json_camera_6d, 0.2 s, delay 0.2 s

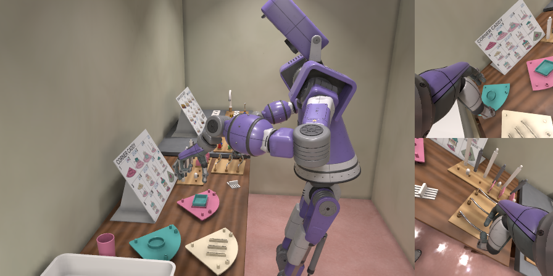R 193 105 1943, 19 96 20, -97 15 18, 7, tips 17 31 106, 18 63 107, 6 43 75, -10 40 66. L -51 132 1218, 1 95 32, 93 11 -36, 70, tips 15 -4 124, 24 -89 125, 7 -89 125, -10 -40 66. Base. Camera 1566, -1 -95 -32
{"right": {"position": [0.193, 0.105, 1.943], "rotation": [-0.141, 0.225, -0.964, -0.972, 0.151, 0.178], "gripper": 0.007, "thumb": [0.017, 0.031, 0.106], "index": [0.018, 0.063, 0.107], "middle": [0.006, 0.043, 0.075], "ring": [-0.010, 0.040, 0.066]}, "left": {"position": [-0.051, 0.132, 1.218], "rotation": [0.379, -0.304, 0.874, 0.925, 0.113, -0.362], "gripper": 0.070, "thumb": [0.015, -0.004, 0.124], "index": [0.024, -0.089, 0.125], "middle": [0.007, -0.089, 0.125], "ring": [-0.010, -0.040, 0.066]}, "base": [0.000, 0.000, 0.000]}

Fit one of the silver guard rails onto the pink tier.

{"right": {"position": [0.193, 0.125, 1.949], "rotation": [-0.141, 0.225, -0.964, -0.974, 0.144, 0.176], "gripper": 0.000, "thumb": [0.017, 0.036, 0.106], "index": [0.019, 0.056, 0.108], "middle": [0.006, 0.044, 0.074], "ring": [-0.009, 0.040, 0.066]}, "left": {"position": [-0.051, 0.132, 1.218], "rotation": [0.379, -0.304, 0.874, 0.925, 0.113, -0.362], "gripper": 0.070, "thumb": [0.016, -0.003, 0.124], "index": [0.024, -0.089, 0.125], "middle": [0.007, -0.089, 0.125], "ring": [-0.010, -0.040, 0.066]}, "base": [0.000, 0.000, 0.000]}
